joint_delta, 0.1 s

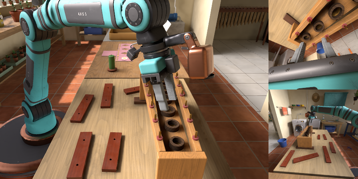R joints 45 24 61 3 77 -10, 702 -627 237, 26 -19 -95, 57 82 0, 48. Camera 581 -1050 506, 7 87 -48, 100 -8 0

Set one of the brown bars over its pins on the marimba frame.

R474446549513509460500
